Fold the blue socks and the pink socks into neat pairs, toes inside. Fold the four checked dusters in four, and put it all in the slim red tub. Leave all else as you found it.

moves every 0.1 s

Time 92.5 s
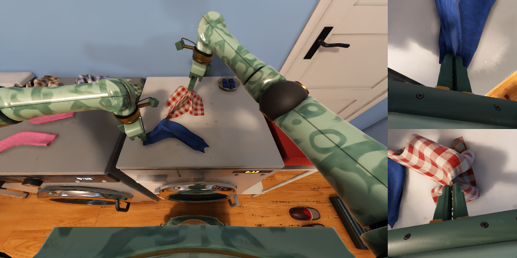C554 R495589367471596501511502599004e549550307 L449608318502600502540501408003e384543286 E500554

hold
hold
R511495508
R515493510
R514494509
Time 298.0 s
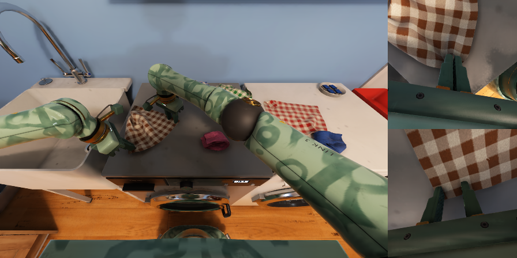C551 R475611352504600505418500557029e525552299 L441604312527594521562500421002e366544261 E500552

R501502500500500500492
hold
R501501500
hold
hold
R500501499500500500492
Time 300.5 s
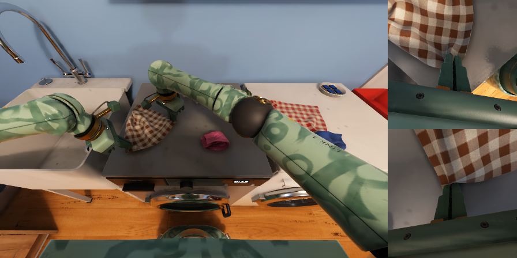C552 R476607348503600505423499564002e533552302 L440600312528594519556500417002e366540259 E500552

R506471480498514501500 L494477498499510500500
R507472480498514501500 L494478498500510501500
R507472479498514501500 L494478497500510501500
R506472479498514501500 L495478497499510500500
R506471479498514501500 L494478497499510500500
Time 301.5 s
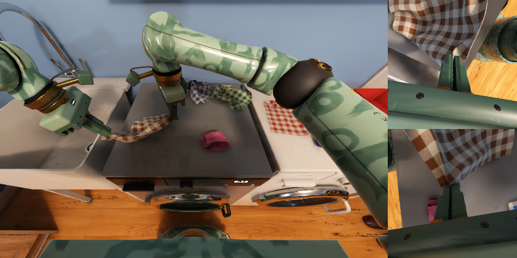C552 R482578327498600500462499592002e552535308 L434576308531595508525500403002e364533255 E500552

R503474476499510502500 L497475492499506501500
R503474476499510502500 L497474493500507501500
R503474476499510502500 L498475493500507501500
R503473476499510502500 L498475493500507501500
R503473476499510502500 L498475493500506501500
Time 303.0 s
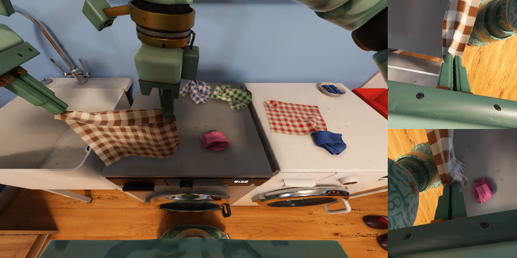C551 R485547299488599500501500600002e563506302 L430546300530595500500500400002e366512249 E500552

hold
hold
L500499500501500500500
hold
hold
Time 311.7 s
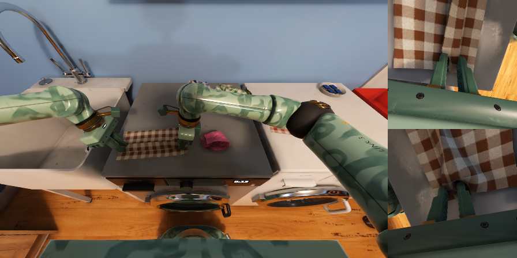C551 R487610316480598492501508600025e569558304 L431608313530595492499492400025e369533267 E500552

R500500495504500500500 L500499495504500500500
R501500495504500500508 L500499495503500500508
R501499494503500500500 L500499495503500500500
R501498495503500500505 L501499495504500500505
R502495496503500500500 L499495496503500500500e498497494
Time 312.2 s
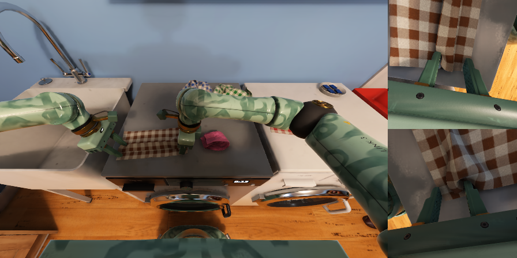C552 R487609314480598498501502600038e570558304 L431607311530595498499499400038e367533262 E500552

R504490496503500500500 L498490496502500500500
R507482498 L497482498
R509475499 L497475499
R510471499e508483502 L496472500
R509473499 L496474499
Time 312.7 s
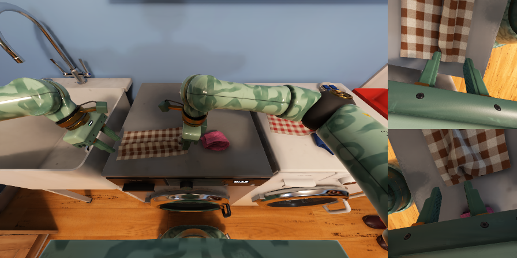C552 R492598313480598500501500600038e574551305 L429596310530595500500500400038e365531258 E500552

R505483499 L498484499
R502493500
L500499500
hold
R500500500500499500505 L500500500
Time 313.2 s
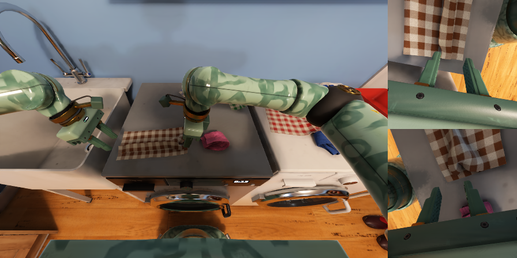C552 R492595314480598500501500600038e575549305 L428594310530595500499500400038e365530257 E500552

R496504503500497499500 L500504502500500502500
R492510509500494498511 L501510505500499504496
R488516514500491497500 L502516509500498506500
R486519518501489496509 L501519511500497507500
R484519519501488496500 L501520511500497508500
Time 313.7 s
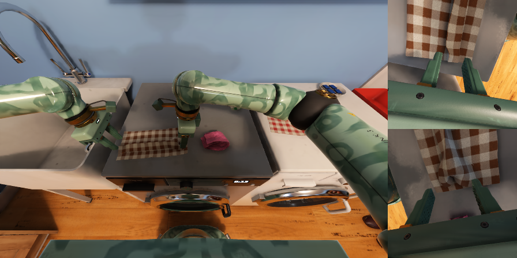C552 R487603320486599498486500599062e567552306 L429601314521598500503499400034e368529263 E500552

R485519517501488497500 L501519509499497508500
R491516511501492498500 L501516506
R497513504 L501512502500499502497
R500509500 L500509499501500500497e501500502
R500508499 L500507499
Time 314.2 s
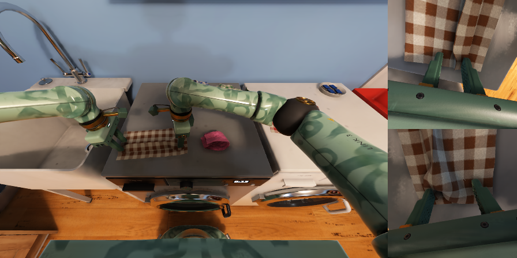C551 R484610324488599497477500597062e560556305 L429608316515599500505499400031e371529270 E500552

R500506499 L501505499
R500503500 L500503500
L500501499
hold
hold
hold
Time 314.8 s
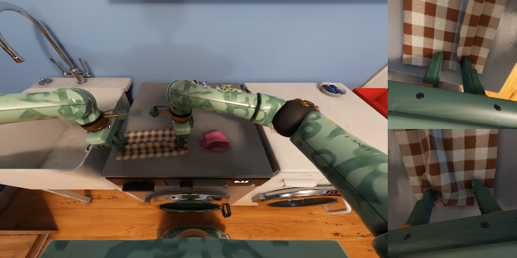C552 R484611324488599497477500597062e560558305 L429609316515599500505499400031e371530270 E500552

R500500499
L500501500
L500502500
L500502499
hold
hold
R500502500
R500503500
hold
L500502500
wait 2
R500503498500500500506 L500502498499500500508
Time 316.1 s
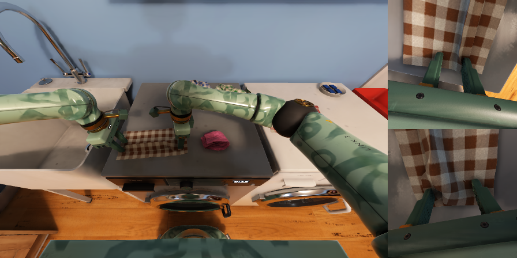C551 R484611324488599497477500597062e560558305 L429609317515599500505500400031e371530270 E500552

R501502497500500500513 L500502496499500500515
R501502496 L500502495
R501502496500500500519 L500502495500500500506
R501502496 L500502495
R501502496500501500507 L500501495499500500507
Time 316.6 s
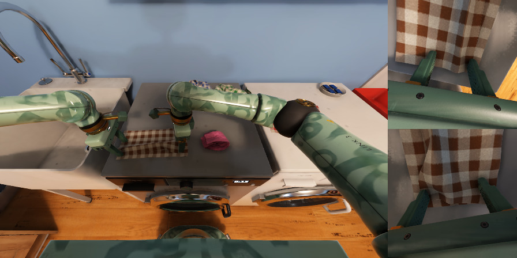C551 R484611322488599497477500597080e560558305 L429609315515599501505500400052e371530269 E500552

R502501496 L500501495
R501501496500500500500 L500501496
L500501497
hold
hold
R503501499
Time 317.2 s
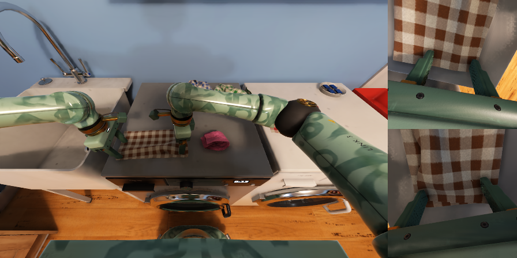C551 R484611321488599497477500597087e561558305 L429609313515599500505499400059e370530268 E500552

R506501498
R507501499
R507501499
hold
hold
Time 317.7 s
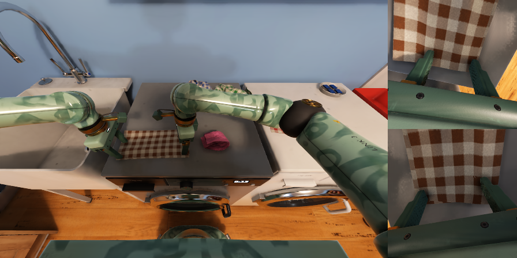C551 R487611321488599497477500597087e564558305 L429609313515599500505499400059e370530268 E500552

hold
R501490500 L500493499
R502480500500501500492 L501485499500499500496
R508474501500505499493 L504481500500494501497
R517475503500509498487 L508484500499489502497
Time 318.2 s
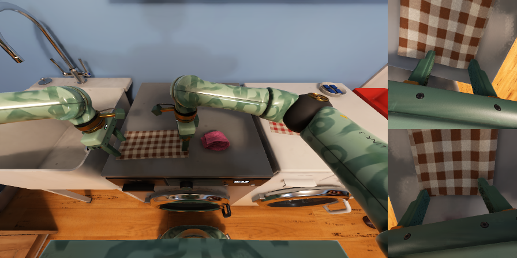C551 R489604321489599498480500598080e566553306 L430605313515599501508500400056e370528267 E500552

R523477504499513498500 L512488501498485503500
R526481505499516498491 L514491501498483503495
R527483505499516497500 L513492501498482503500
R528482505499516497491 L513493501498482503496
R527482505500516497500 L513493502499482502500
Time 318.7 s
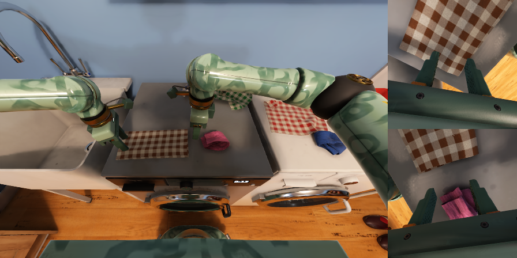C552 R500595323492600499505501600055e576542306 L436600314510600501535498406043e375523274 E500552

R527483505500516497492e520484495 L514493502499482502496
R527483504499516497500e519485494 L514492501498482503500
R527482505499516498491 L513493501498482503495
R527483505499516498500 L513493501499482503500
R526483505499515497494 L513493502499482503497
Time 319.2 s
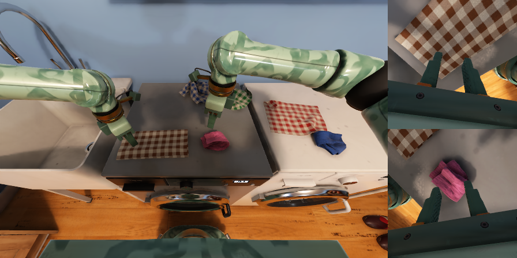C552 R516585327496600500537501593038e587533303 L444596315504600502567499426034e383516281 E500552

R524484504499514497500 L512493501499484502500
R520486504500512498500 L510494501499487502500
R514491502500509498500 L507496500499490501500
R510494501500506499500 L505498500499493501500
hold
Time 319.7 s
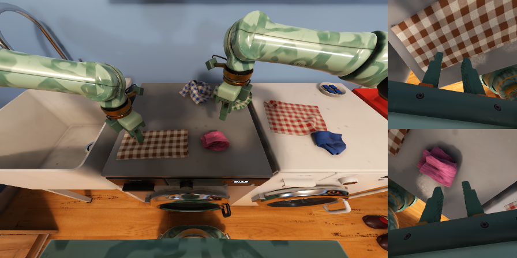C552 R526579329500600500555500584032e593527300 L448594316500600500582500442031e389512285 E500552

R501499500500500500497
R500499500500500500497
hold
hold
hold
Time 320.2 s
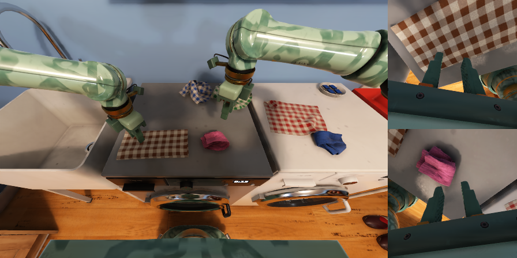C552 R526579329500600500555500583029e593527299 L448594316500600500582500443031e389512285 E500552

L502502501500496500500
L504505502500492500500
R500500499 L507508503500488500500
L508509504500485500503e508507509
L509510504500483500500e507508509
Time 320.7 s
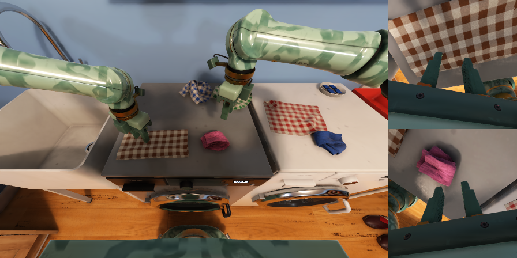C552 R526579329500600500555500583029e593526299 L451597317500600500592500460034e392512288 E500552

L509511504500483500500
L509511504500483500500
L508510504500484500500
L509510504500484500500
L508510505500484500503
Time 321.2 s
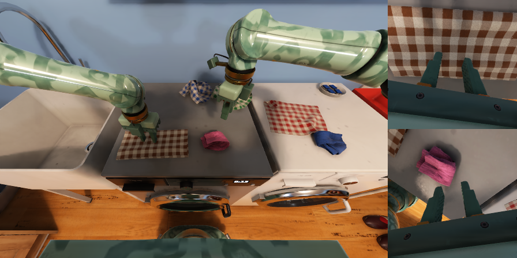C552 R526579329500600500555500583029e593526299 L456603320500600500599500489036e398514293 E500552

L508510504500485500500e507508507
L506510503500488500500e503514506
L503510501500493500500e501511504
L501509500e499508502
L500507499
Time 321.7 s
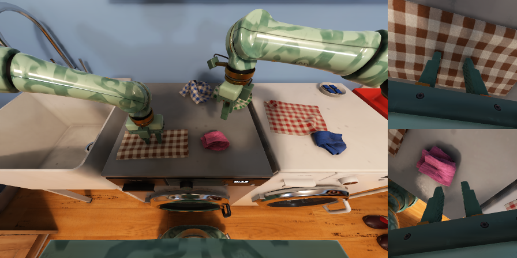C552 R526579329500600500555500583029e593526299 L458608321500600499600500504037e400519296 E500552

L500506500
L500504499
L500503499
L500501499501500500497
L500501499500500500509
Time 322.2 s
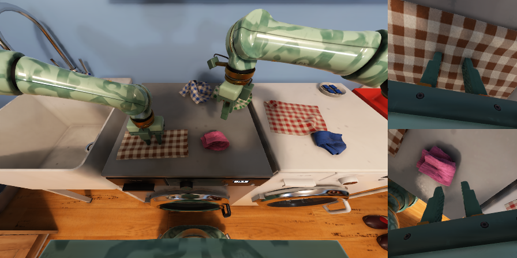C551 R526579329500600500555500583029e593526299 L458610321500600500600500504035e400520296 E500552

hold
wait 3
L500503500
L500504500
hold
hold
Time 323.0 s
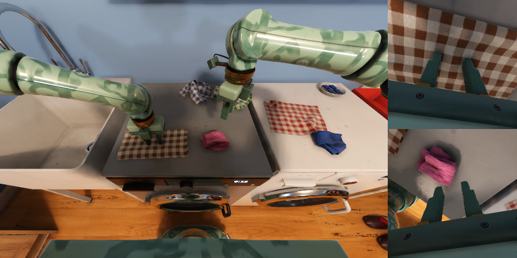C551 R526579329500600500555500583029e593527300 L458610322499600500600501504036e400521297 E500552

L499504499500500499490
L499504499500500499490
hold
hold
L500504499500500500494
hold
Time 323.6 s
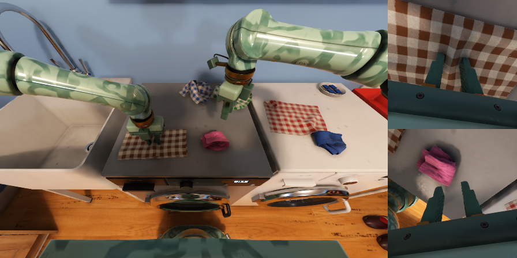C551 R526579329500600500555500583029e593527300 L458610321500600501600500504021e400521297 E500552

hold
hold
L500503499499500499492
hold
L500503500500500500494
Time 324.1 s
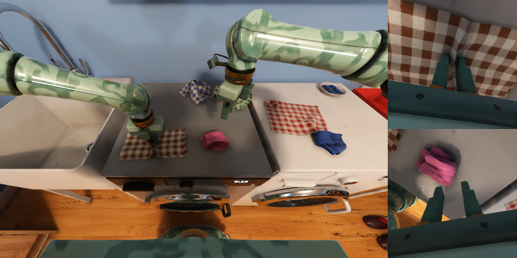C551 R526579329500600500555500583029e593526300 L458610321500600500600500505006e400521296 E500552

hold
L501503499500501500495
hold
L500502499
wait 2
L500497499
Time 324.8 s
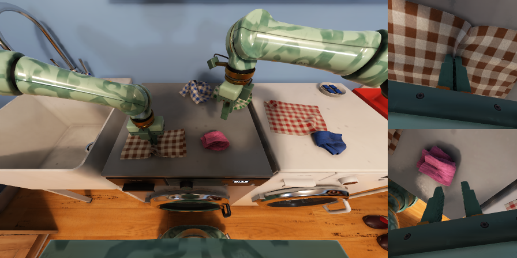C551 R526579329500600500555500583029e593526299 L458610321500600501600500504002e400520296 E500552

L500491499
L500484500
L500479500
L500477499
L500477499
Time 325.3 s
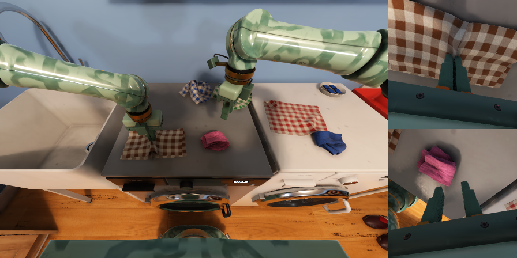C552 R526579329500600500555500583029e593526299 L458602321500600501600500504002e399516294 E500552

L500479500
L500483500
L500488500
L500492500
L500495500
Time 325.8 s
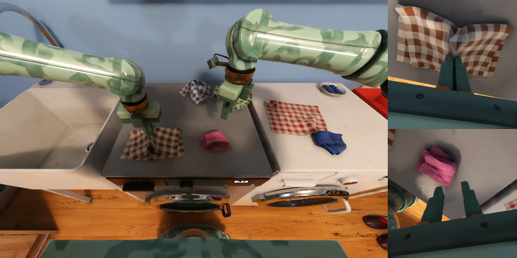C552 R526579329500600500555500583029e593526299 L458594321500600500600500504002e398511292 E500552

hold
hold
hold
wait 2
L500505499
L500510499
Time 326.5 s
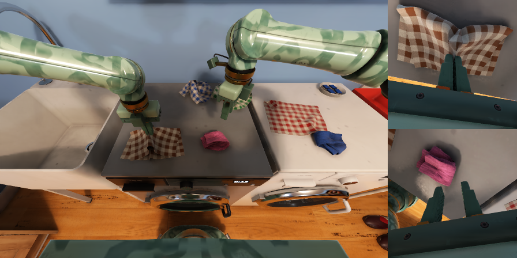C552 R526579329500600500555500583029e593526299 L458594321500600500600500504002e398511292 E500552

L500516499
L500519499
L500521499
L500520500
L500518500
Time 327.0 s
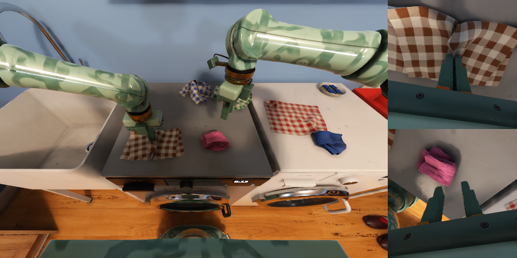C552 R526579329500600500555500583029e593526299 L458603321500600500600500504002e399517295 E500552

L500515499
L500510499
L500506499
L500504500
L500503500
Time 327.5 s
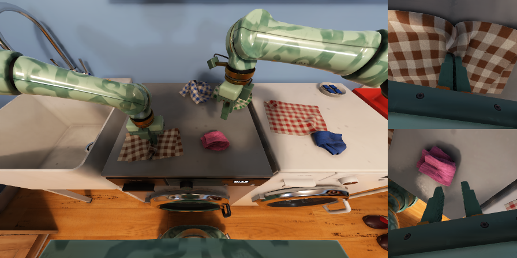C552 R526579329500600500555500583029e593526299 L458610321500600500600500504002e400520296 E500552

hold
L500502499
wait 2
R497501499 L499502500500500500510
R493503498 L499502500500500500516
R489505497
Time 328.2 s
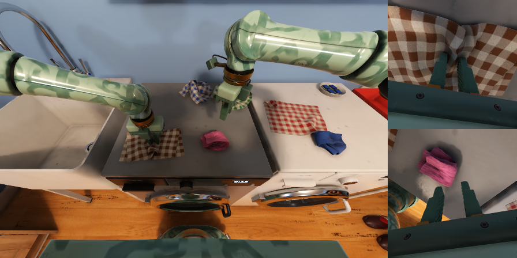C551 R525579328499600500555500583029e592527300 L458610321500600501600500504018e400521296 E500552

R486507497 L500502499499500500511
R485507496
R485507496500499500505 L500501499500500500507
R482508496500498500500 L500498499
R478510496500495501512 L500495499
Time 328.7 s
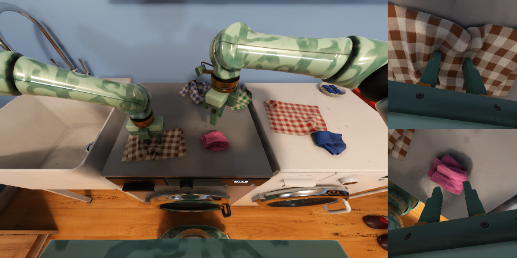C551 R518583327500600500554500584034e585528303 L458610321500600500600500504035e400521296 E500552

R474512496501491503500 L500490500
R470515496502488504510 L500484500
R468516495503486505500 L501482499
R468515496503486505506 L500483499500500500503
R472513497502488504500e481521504 L498487499500504500500
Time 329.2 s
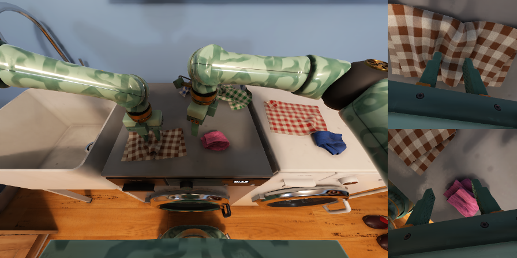C552 R501591325493600502535500594061e575537306 L458602321500600500600500504038e399516294 E500552

R478511497501491503503 L495492498501508499506
R484509498501493502500 L492497498502513499500
R488507498501495502500 L490500498502516499505
R489506498500496501500 L489503497502517499500
R490506499500497501505 L489503497502518499505
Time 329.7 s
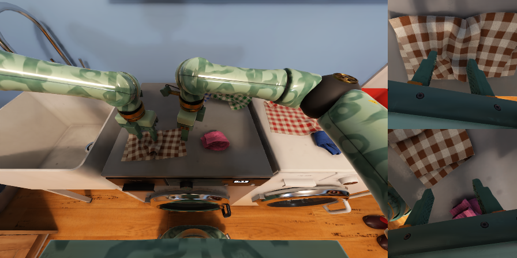C552 R492596323489599502523500597064e569543307 L454601320502600503598499480049e392518291 E500552

R490506499500497501500 L489503497502518499500
R490506499500496501500 L489502497502518499505
R490506499500496501500 L489502498502518498500
R490506499501496501505 L490503498502517498505
R490506499501496501500 L489503497502517499500
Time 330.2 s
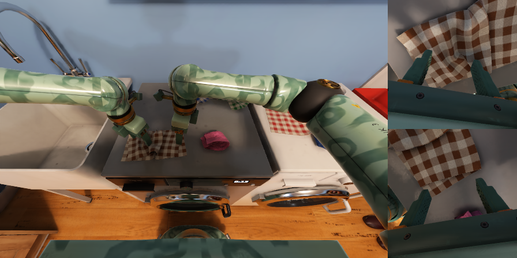C552 R487600323488599502516500599074e564547307 L448602319506600505586497449064e385523285 E500552

R490506498500496501500 L489502497502518499505e488504489
R490506498500497501500 L490502497502518499500
R489506499500497501505 L490502497502517499505
R489506499500496501500 L489503497502517499500
R490506499501496501503 L489502498502518498505
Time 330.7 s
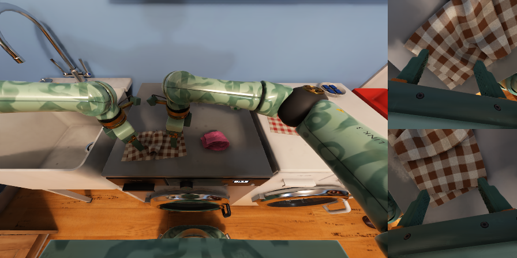C552 R482603323486599501510501600079e559550307 L443604318509599506567498426074e379526280 E500552

R490506499501496500500 L489502498502518498500
R490505498500496500500 L490503497502517499505
R490506499500496501500 L490503498503517499500
R492507499500497501500 L491503498502515499500
R495508499 L494506498501509499500
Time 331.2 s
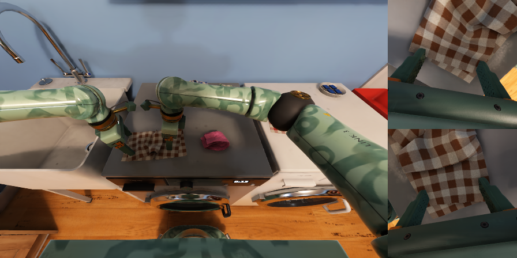C552 R476607322485599500502500600082e555553306 L437606317514599505538500407084e373530273 E500552

R498509499500500500503 L498508499
R500509500 L500508499
R501507500 L500506500
R500505499 L500505500
R500503499 L501503499
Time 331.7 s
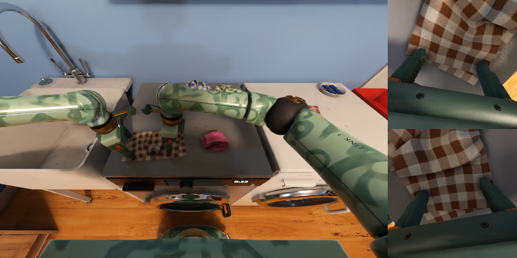C552 R475611322485599500502501600085e554556305 L436610317514599505536500407084e373532273 E500552

R500501500501500501497
R500501500500500500509 L500501499
R500501500500500500500
hold
hold
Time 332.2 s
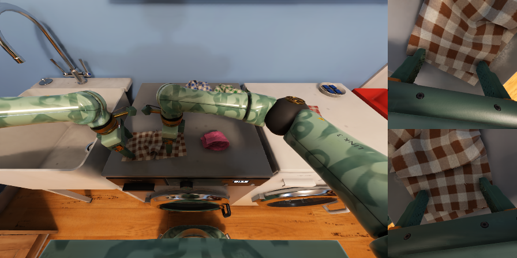C551 R475611323485599500502500600084e554556305 L436610317514599505536500407084e373533274 E500552

hold
R505501499 L498501500500504500500
R509501498 L496501501500508500500
R511501498 L495501501500510500500
R511501499 L495501501500510500500
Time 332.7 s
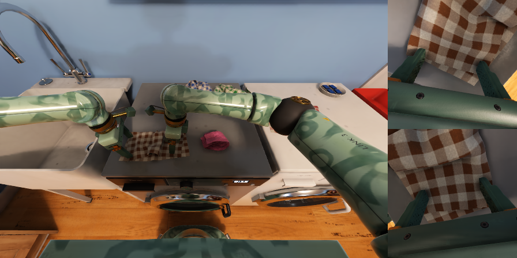C551 R478611322485599500502500600084e557556306 L435610317515599504527500404084e373533273 E500552

R511501499 L494501501500511500500
R512501499 L494501501500510501500
R512501499 L495501501500510501500
R512501499 L495501502500510500500
R511501499 L494501502500511500500
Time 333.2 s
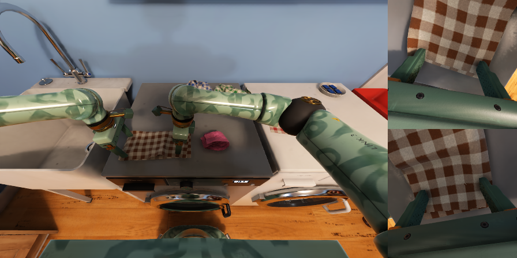C551 R484611321485599500502500600084e563556305 L432610318515599501507500400084e372534272 E500552

R510501499 L494501501500510500500
R507501499
L498501500500502500500
hold
hold
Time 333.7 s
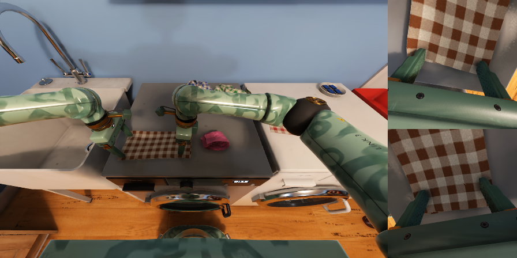C551 R486611321485599500502500600084e566556305 L431610318515599500499500400084e372534272 E500552

R501491500 L500493500
R502481500500500499495 L500486500500499500497
R507478501500502499496 L504486500500494501500e502490502
R512482501500504499497 L508490500499488501500
R516486502499505499500 L512495501499485501500
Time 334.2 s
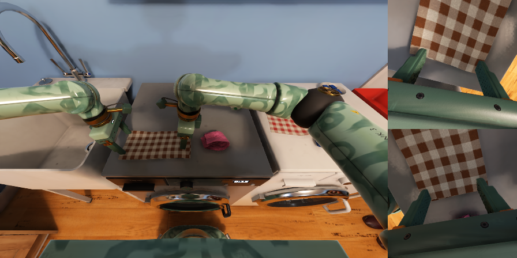C552 R490603322486599501505500600076e568550306 L433605318514599501511499401081e372531272 E500552

R518488503499506498495 L512498500499484502500
R518489502499507498500 L512498500498483502500
R518489502500507498496 L512498500498482501500
R518490502500506498500 L513499500499482501500
R517489503499506498495e512493498 L513499500499483502497
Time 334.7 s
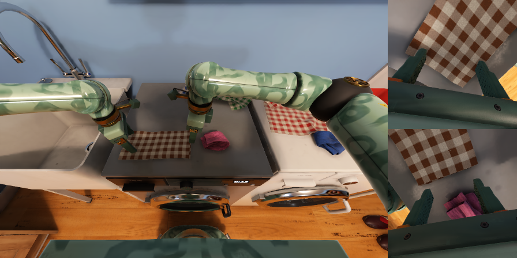C552 R499597323489599501517501598062e575544306 L440604318511599503542498409080e377528277 E500552

R518489503499506498500 L513498500498483502500
R518490503499506498496 L513498500498483501500
R518490502500507498500 L512499500499482501500
R517489502500507498495 L512499500499482501500
R517489502499506498500 L512498500498483501500
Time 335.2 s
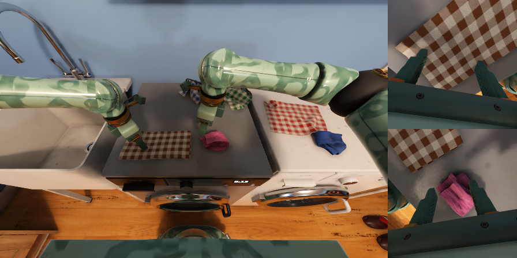C552 R509592325493600502529501596053e582539304 L447604319508600503569497427078e382525284 E500552

R518490502499506499495 L512498500498483501496
R518489503499506499500 L512499500499483502500
R518489503499507498496 L513499499499483502500e515489511
R517489503500507498500 L513498500498483501500
R517490502500506498495 L512498500498482501500
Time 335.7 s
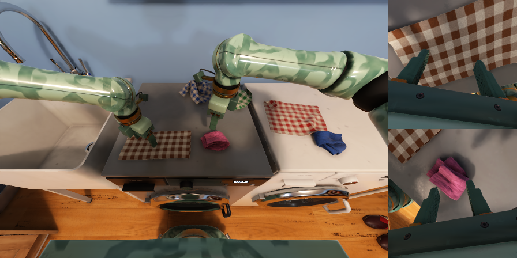C552 R518586326495600501541501591039e589534302 L453603319504600502588497453074e390520289 E500552

R517489502499506498500 L512499500499482502500
R518489502499507498496 L512499500499483502497
R518489503500507498500 L513498500499483501500
R517490502500506498496 L512498500499483501500
R515491502499505498500 L510499500499485501500
